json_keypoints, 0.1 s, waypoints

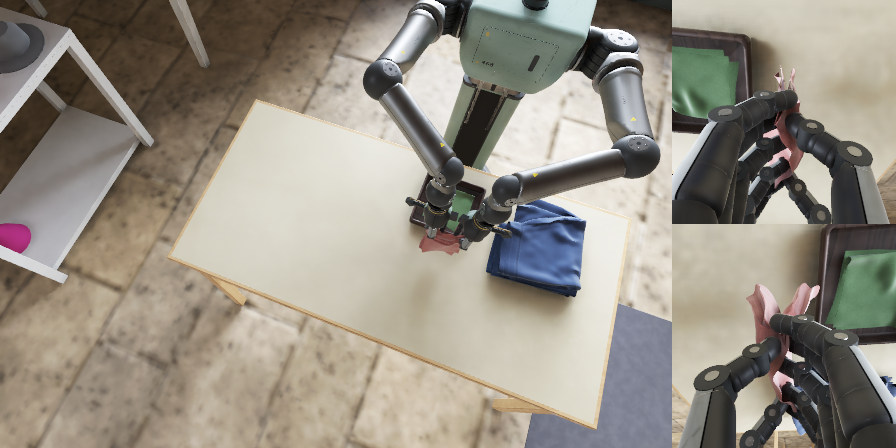R 581 -27 174, 0 11 -99, -100 -1 0, 1, tips 0 -11 144, 23 -2 144, 0 8 147, -23 -3 145. L 579 63 174, 0 -12 -99, 100 1 0, 0, tips 0 10 144, 23 2 144, 0 -8 147, -23 2 145. Base. Camera 1143 -73 1443, -33 -18 -93, -39 92 -3
{"right": {"points": [582.0, -40.3, 292.8, 592.1, -26.8, 173.5, 570.7, -27.0, 173.6], "thumb": [0.0, -10.9, 143.7], "index": [23.0, -2.3, 144.2], "middle": [0.0, 8.2, 146.8], "ring": [-23.0, -2.6, 145.3]}, "left": {"points": [578.9, 77.8, 293.0, 589.6, 63.3, 173.9, 569.1, 63.1, 173.8], "thumb": [0.0, 9.8, 143.7], "index": [23.0, 1.8, 143.8], "middle": [0.0, -8.3, 146.8], "ring": [-23.0, 1.6, 145.4]}, "base": [0.0, 0.0, 0.000]}

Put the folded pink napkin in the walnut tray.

{"right": {"points": [580.3, -40.0, 278.3, 590.5, -27.1, 159.0, 570.5, -27.1, 159.0], "thumb": [0.0, -4.0, 140.6], "index": [23.0, -2.4, 144.3], "middle": [0.0, 0.0, 143.7], "ring": [-23.0, -5.8, 143.7]}, "left": {"points": [577.5, 78.3, 278.7, 588.4, 63.3, 159.7, 568.2, 63.3, 159.6], "thumb": [0.0, 1.3, 139.4], "index": [23.0, 1.7, 144.4], "middle": [0.0, -1.7, 144.6], "ring": [-23.0, 5.1, 143.8]}, "base": [-0.3, 0.5, 0.000]}
